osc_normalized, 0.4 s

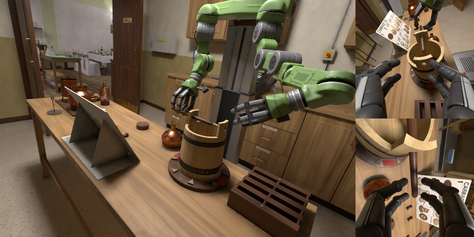R 563 74 236, 57 1 -82, 82 0 57, 27, tips 19 -21 147, 18 22 147, -18 21 146, -18 -21 146. L 580 363 297, 18 -81 -56, -95 0 -31, 61, tips 18 38 147, 18 -39 147, -18 -39 147, -18 38 147. Base. Camera 1152 587 484, -71 -62 -35, -68 72 11

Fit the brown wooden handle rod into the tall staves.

[0.002, -0.175, 0.001, -0.005, -0.002, -0.018, 0.57, 0.000, 0.000, 0.000, 0.000, 0.000, 0.000, 0.000, 0.000, 0.000, 0.000, 0.000, 0.000, 0.000, 0.000, 0.000, 0.000, 0.000, 0.000, 0.04, 0.000, 0.000, 0.000, 0.000, 0.000, 0.000, 0.000, 0.000, 0.000, 0.000, 0.000, 0.000, 0.000, 0.000, 0.000]
